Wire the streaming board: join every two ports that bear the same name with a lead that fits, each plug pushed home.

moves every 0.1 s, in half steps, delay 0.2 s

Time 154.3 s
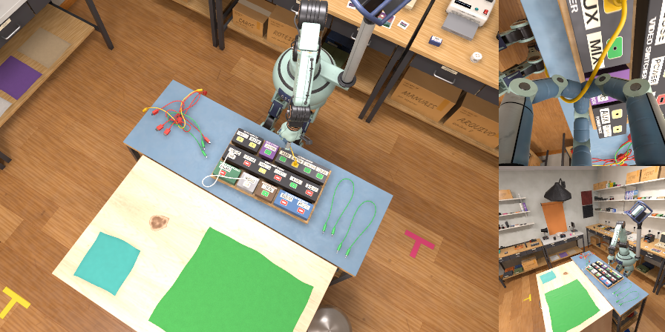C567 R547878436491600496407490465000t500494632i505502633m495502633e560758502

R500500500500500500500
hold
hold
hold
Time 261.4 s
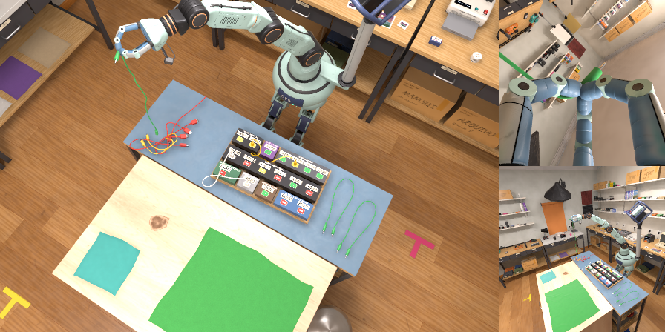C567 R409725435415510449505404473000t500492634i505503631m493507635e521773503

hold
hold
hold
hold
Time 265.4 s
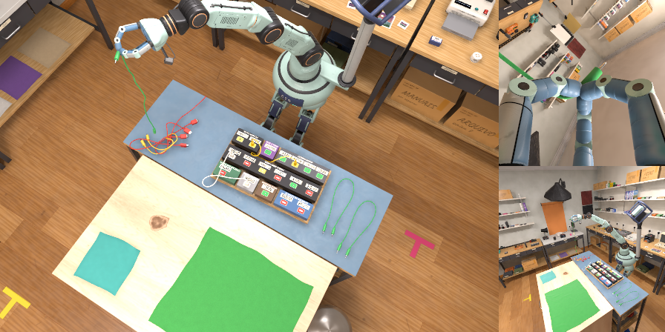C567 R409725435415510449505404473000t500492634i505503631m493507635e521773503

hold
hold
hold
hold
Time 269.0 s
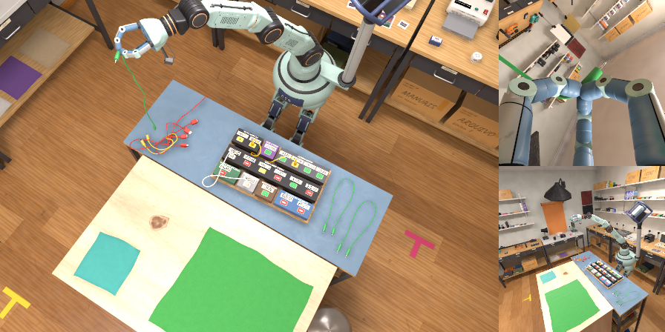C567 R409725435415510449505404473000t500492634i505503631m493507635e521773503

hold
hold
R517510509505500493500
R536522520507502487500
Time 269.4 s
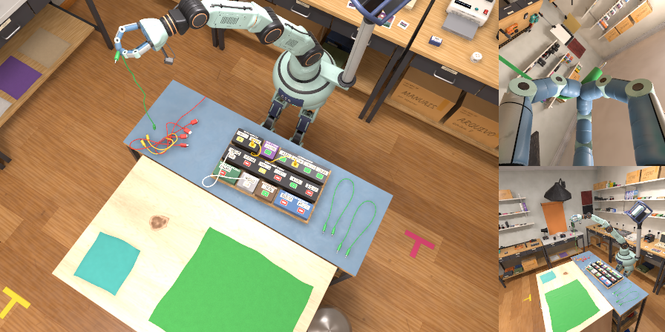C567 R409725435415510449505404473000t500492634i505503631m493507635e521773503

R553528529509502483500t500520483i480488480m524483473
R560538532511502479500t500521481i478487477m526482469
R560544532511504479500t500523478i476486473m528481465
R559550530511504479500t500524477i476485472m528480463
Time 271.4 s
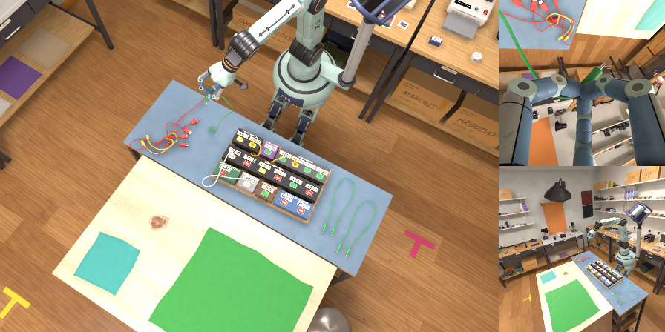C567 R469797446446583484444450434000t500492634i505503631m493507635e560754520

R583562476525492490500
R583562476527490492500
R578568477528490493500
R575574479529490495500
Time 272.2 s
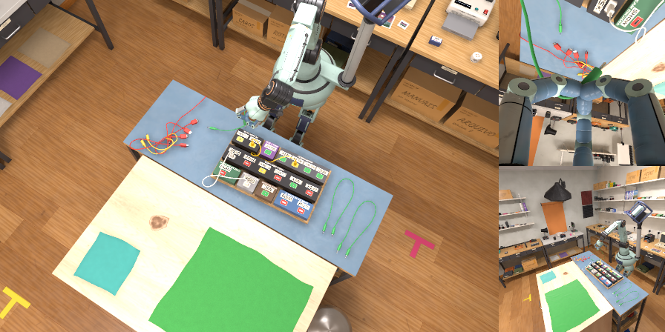C567 R503827437454588513450487414000t500492634i505503631m493507635e558756510

R556594484534490504500t500519484i482489482m523483475
R553596484533490507500
R550598486533490507500
R549598487532490505500
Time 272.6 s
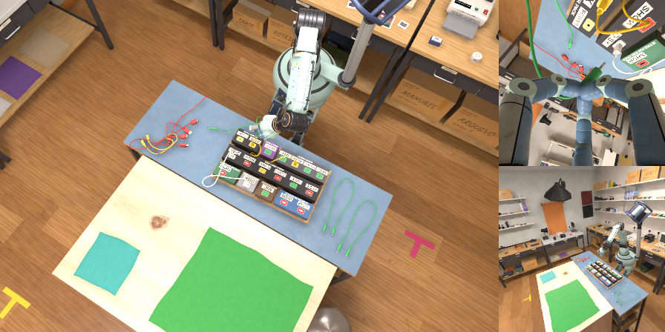C567 R515847434450581532457509410000t500492634i505503631m493507635e558762495

R543598490528490503500
R538596490525490503500
R529576492518492501500
R519554495512494499500
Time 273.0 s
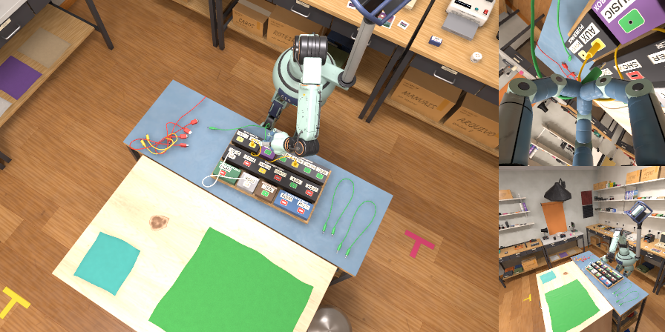C567 R525868431444569545463528411000t500492634i505503631m493507635e561774476

R510528500
hold
R500500500
hold
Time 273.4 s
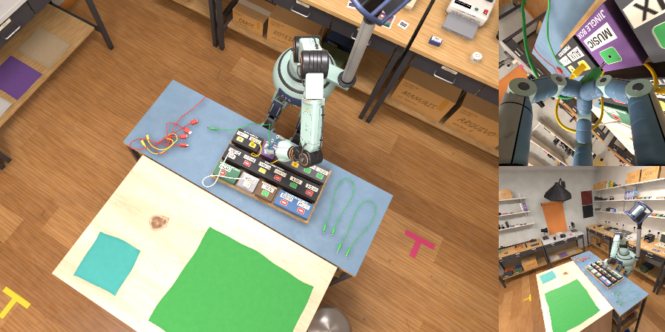C567 R528877430442566548466535413000t500492634i505503631m493507635e563782467

hold
R500502500501500502500
R500506500501500504500
R502510499501500504500
R503512500502500506500
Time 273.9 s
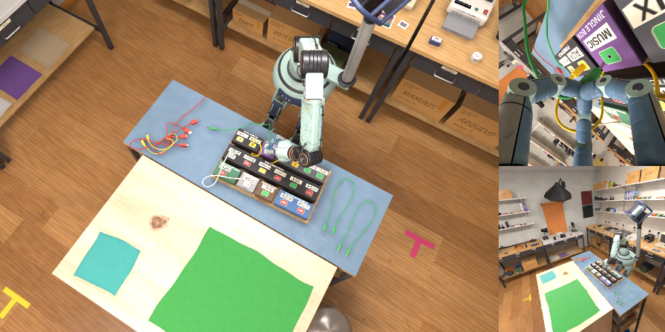C567 R528877430442565548466534413000t500492634i505503631m493507635e563782467

R501512502
R498510501
R496508501
R494506499
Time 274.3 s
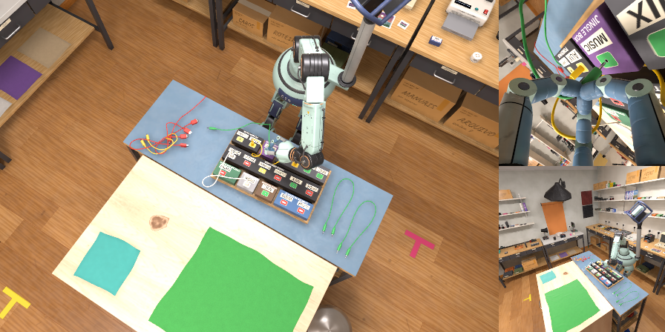C567 R528880430440563549465534413000t500492634i505503631m493507635e564785465

R497506500
R500508500
R500510500
R500512500t500520483i480488480m524483473
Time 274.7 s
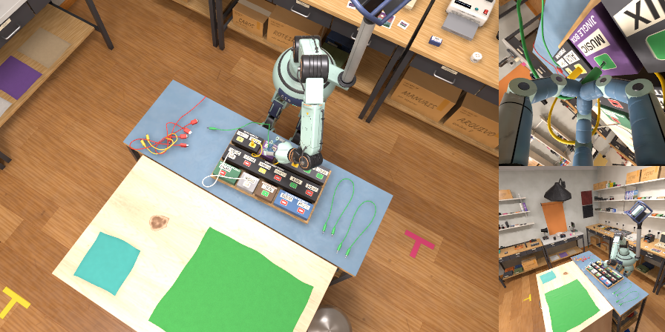C567 R527881430440563549465534413000t500492634i505503631m493507635e564785464

R502514499t500522481i478487477m526482469
R503516500t500523478i476486473m528481465
R501516502t500524477i476485472m529480463
R500518500500500500500m529480463
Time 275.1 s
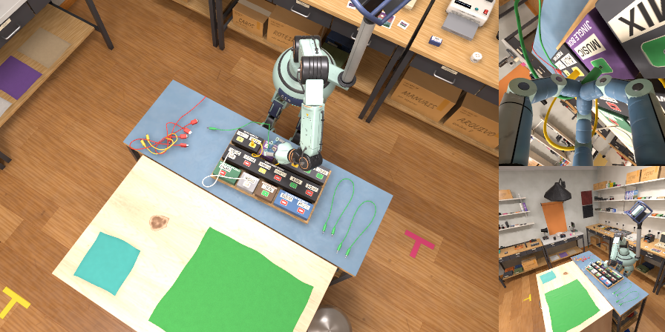C567 R528883430440563549465534413000t500492634i505503631m493507635e564786464

R500520500
R500518500
hold
hold
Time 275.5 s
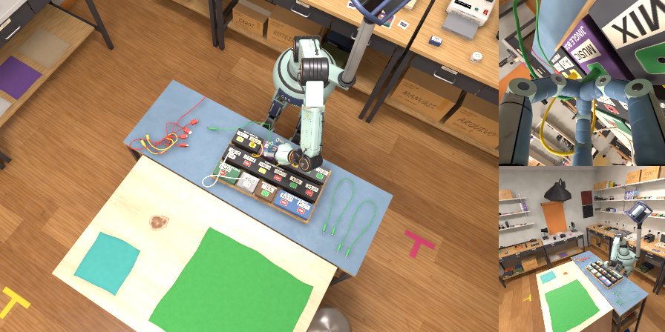C567 R528884430439562549464534413000t500492634i504503631m493507635e564787463

R498506501
R498498501m529481464
R499494498t500518484i482489481m523484474
R502492499t500507493i495496494m509492489
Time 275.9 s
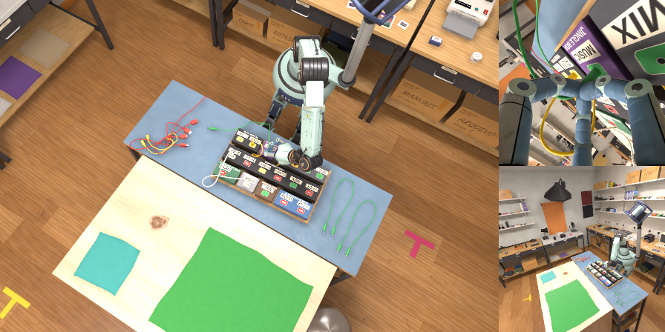C567 R528884430439563549465534413000t500492634i504503631m493507635e564787463

R503490498t500490500i511506501m491502497
R506488495t500487500i513508501m489503497
R511486491t500486500
R514480489t500494499i509505502
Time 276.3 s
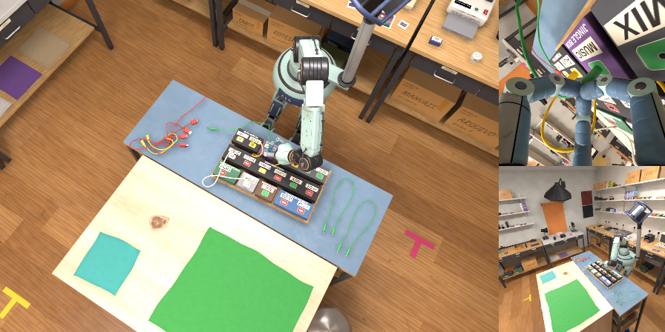C567 R528883430439563549464534413006t500488633i508505630m490506632e564787463

R520468484t500500499
R524456482i504501501
R513448487498492494500t500502500
R499448498496484488500i501500501
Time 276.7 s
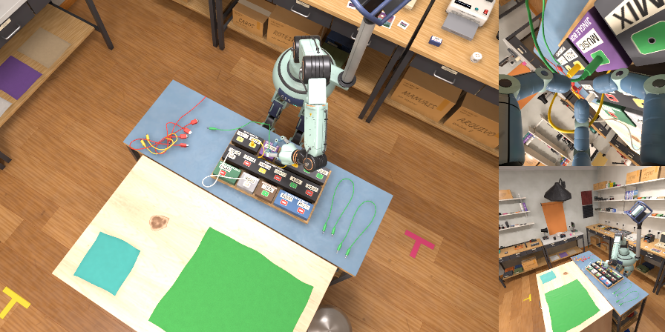C567 R532877427439563549465534413026t500479633i519511633m483510632e566786464

R480456510499478483500i499500500
R466468519504472479500i497499500
R456480525507470477500
R449488529508470478500
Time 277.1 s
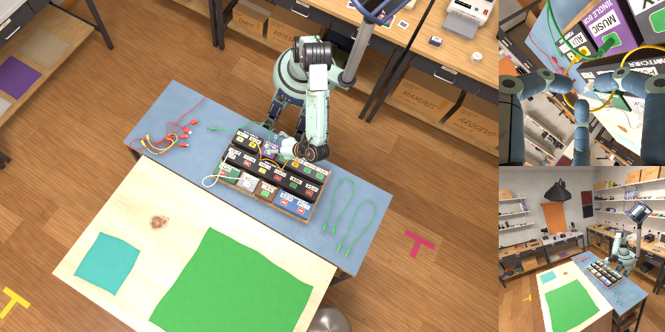C567 R530867427440569540480536409026t500480633i520511633m482510632e565777472

R446494532510470480500
R443500534511470481500
R440504537511470481500
R437508539511470481500
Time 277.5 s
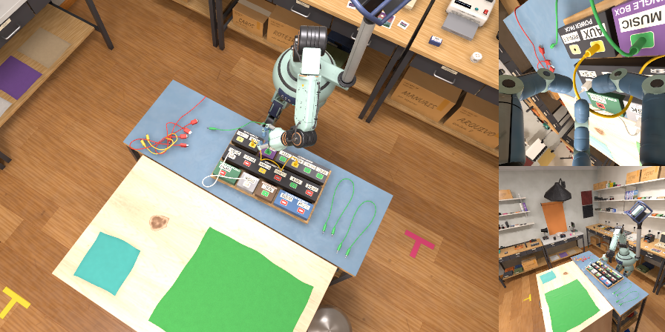C567 R519866434444576532507543410024t500480633i518510633m482510632e560769483

R432512540512468483500
R432516540512468483500
R431520541512468483500
R428522544512468486500
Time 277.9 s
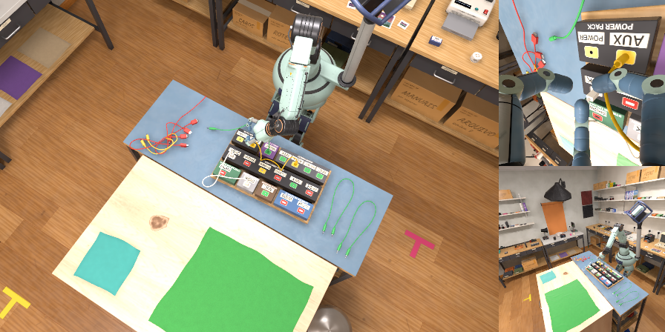C567 R505868442447581526534548419024t500480633i518510633m482510632e555765491

R426528545512468486500
R426534545512466486500
R426540545513466487500
R428546544513466487500
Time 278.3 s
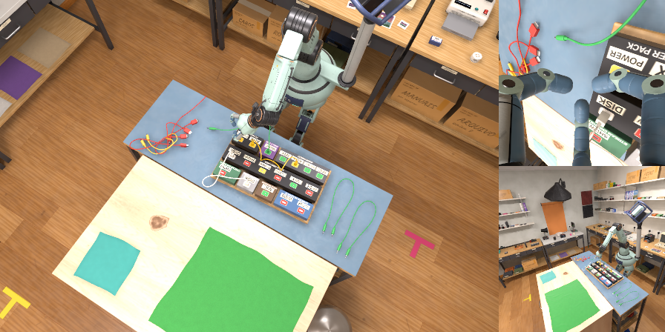C567 R490874451452585521557549434024t500480633i518510633m482510632e550764495

R429556543513468487500
R435562541513470487500
R453560527510478490500
R471550515507488492500
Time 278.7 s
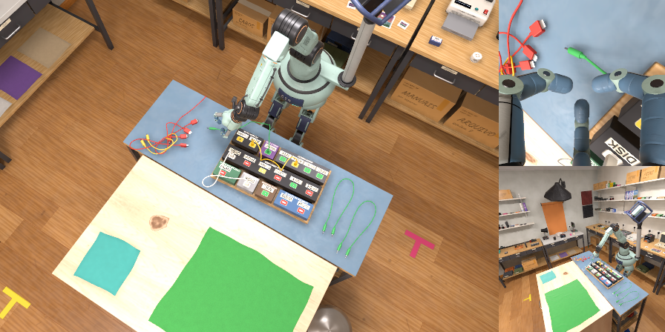C567 R474885460456588519576548456024t500480633i518510633m482510632e541767495

R489528506
hold
R501500502
hold
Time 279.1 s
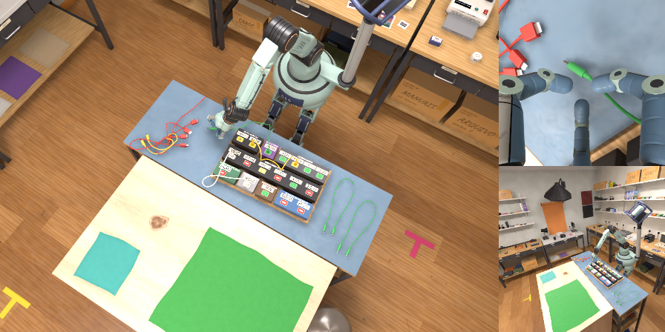C567 R469893463459589519581546464024t500480633i518510633m482510632e534772492

R498502501
R490516503501504502500
R482534506502508503500
R483544508502508503500
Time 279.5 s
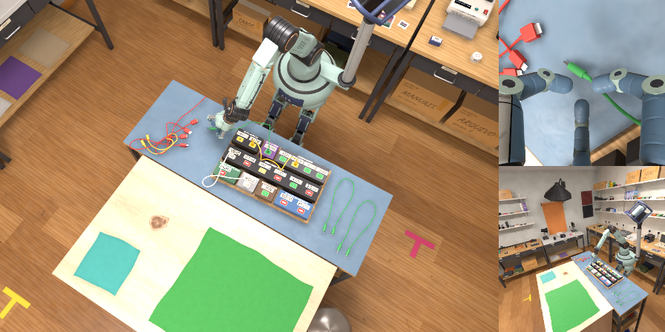C567 R469893464458589519581546464024t500480633i518510633m482510632e534772492

R488544507501506502500
R494532505
R498520501
R500512500
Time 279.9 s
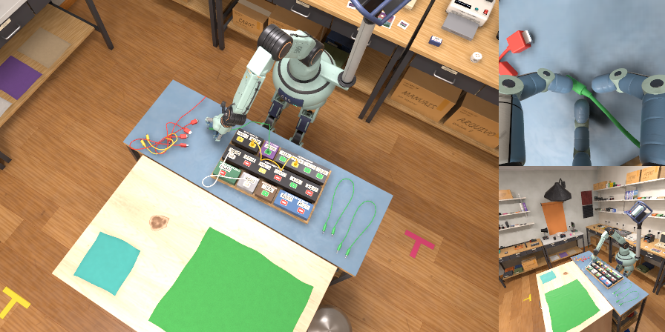C567 R465902465458588522578548460024t500480633i518510633m482510632e528777487

Rt500499500i496499501m503500502
hold
Ri496500501m503500502
Ri496500501m504500501
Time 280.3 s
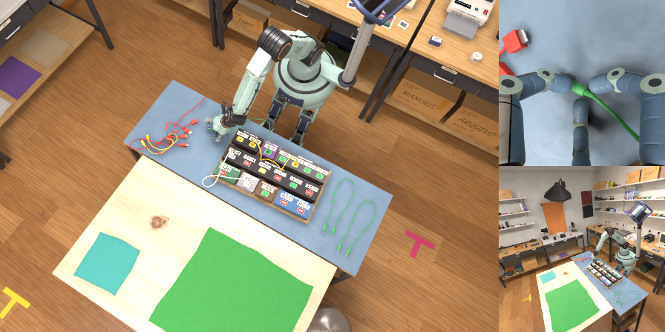C567 R465903465458588522578547460021t500480632i516507632m484507631e528778487

Ri496499501m504500501
Ri496499501m504500501
Ri500502501m504500501
Rm504500501
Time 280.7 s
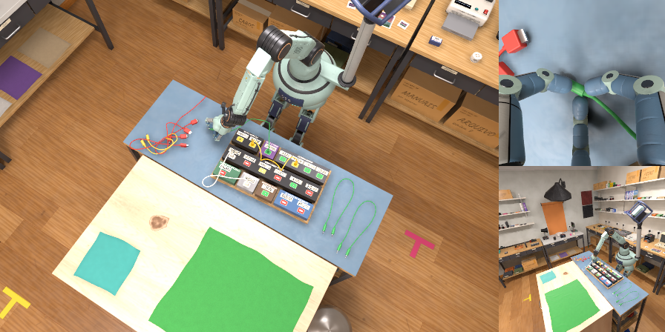C567 R465903465458588522578547460016t500480632i512505632m487505632e528778487

Rt500505498i494498496m506499497
Rt500514493i483492487m516493487
Rt500521486i475487475m524488475
Rt500519487i473486472m526487472
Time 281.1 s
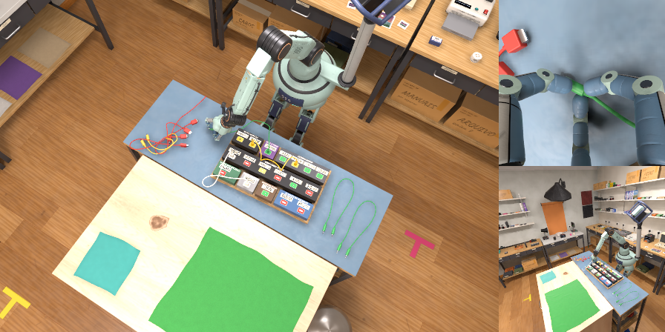C567 R465903465458588522578548460012t500481631i511505632m489504632e528779487

R498500501t500511495i472488472m527488472
R498490501t500511496i473488474m526489475
R498480501t500511495
R500472500t500513493i472487472m527489473
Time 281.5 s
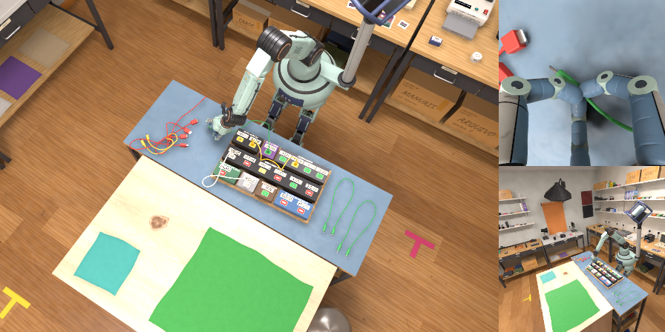C567 R465903465458588522578547460001t500492625i509501630m491501630e528779487

R500468500t500499506i499503501m501504501
R500462500
R500470500t500500505
R500484500t500502502
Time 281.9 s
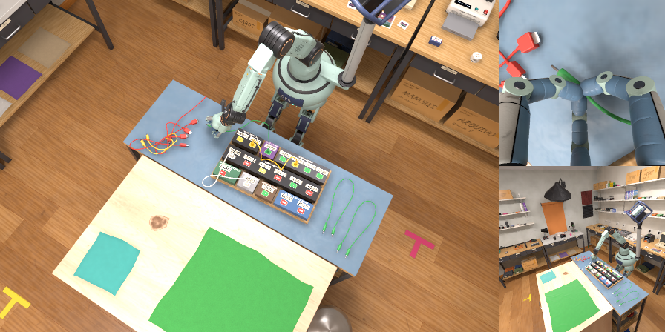C567 R465897465458588522578548460001t500493629i509503633m491503633e530776489

Rt500504501
Rt500504500
Rt500501500i497499498m502498498
R505486496498500501500t500509492i485491487m514491488
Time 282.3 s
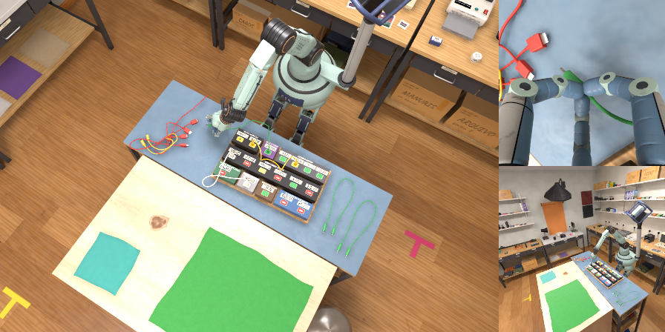C567 R465894465458588522578548460002t500494633i509505634m491506634e531774491

R515458490498498501500t500516485i476486475m524486476
R534436481499494498500t500520481i471484466m529483467
R556430471501492494500
R573436460504490489500m528484467
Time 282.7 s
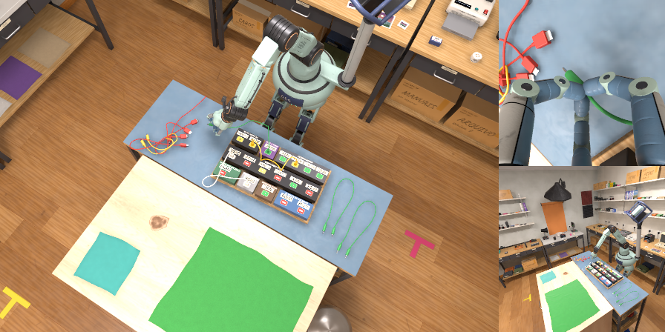C567 R467888464457588521579548461000t500496631i509505634m491505633e534771492

R581446454506488485500
R585454449506486482500
R587462449507484479500
R590468450506482475500
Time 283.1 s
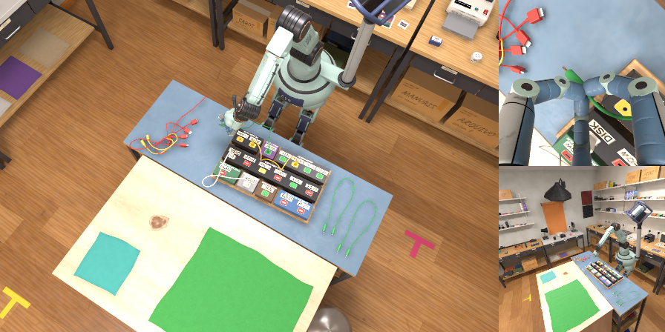C567 R483875455463591520585542469000t500496631i509504634m491505634e544764497

R590470450506484472500
R589474448507482469500
R592480446508480468500
R590484450507480467500
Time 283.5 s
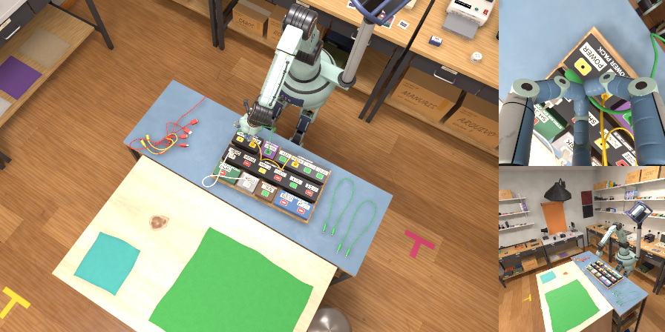C567 R503868445476595521594528482000t500496631i509504634m491505634e550763497

R589486451506480465500
R584490452504482466500
R581494451505482468500
R578496454507480467500
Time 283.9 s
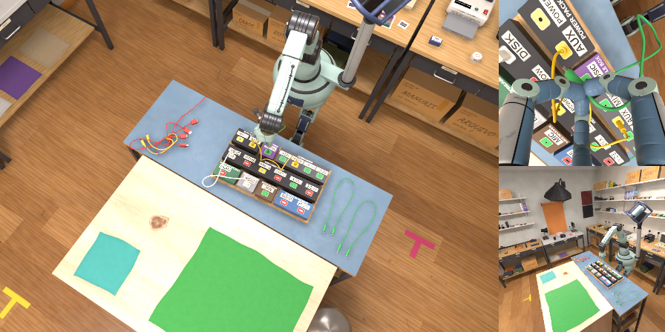C567 R523864434496597523600505497000t500496631i509505634m491505634e552764493

R575500456506480465500
R571504457503482465500
R570506460503482465500
R569510461504482466500
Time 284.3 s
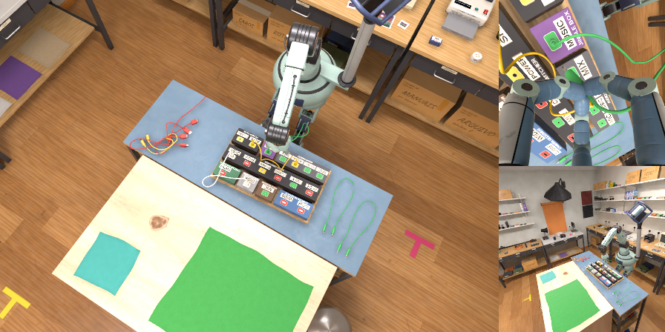C567 R540863425515595528598481512000t500496631i509505634m491505634e552769485

R566514461504480466500
R562518462504482466500
R561522465506482465500
R558530467506484465500
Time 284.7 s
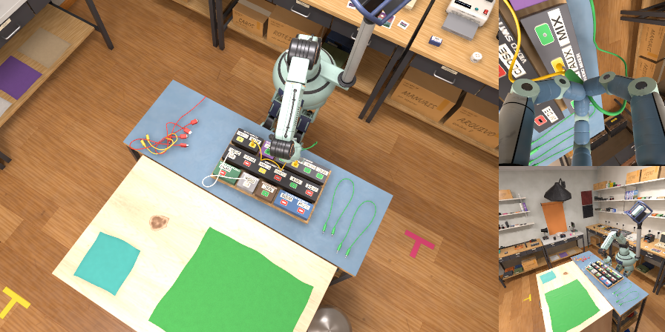C567 R555865417533588534588458524000t500496631i509505634m491505634e552777475

R552540469506486465500
R541546475505488471500
R526548485505494481500
R512536496505498491500
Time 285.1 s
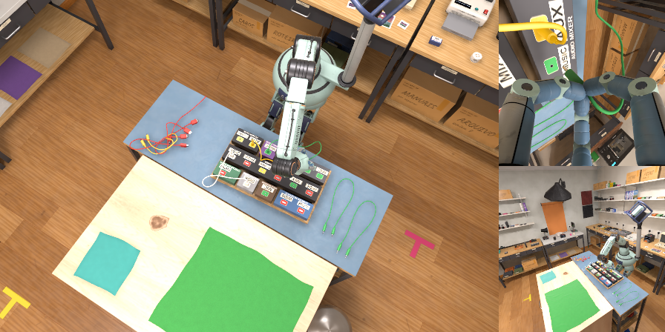C567 R568872410548576543571437532000t500496631i509505634m491505634e552790463

R503516500502500496500
R500502500
hold
hold
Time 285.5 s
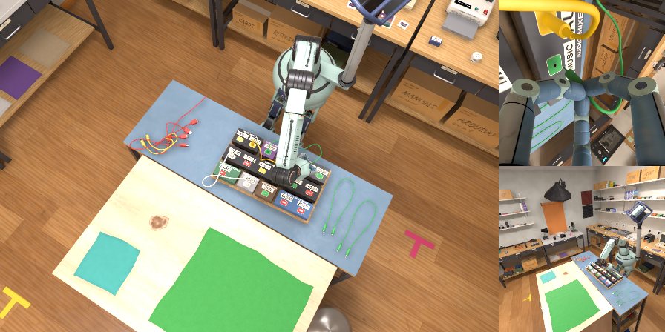C567 R570878409552572546566432531000t500496631i509505634m491505634e552798457

hold
hold
hold
hold
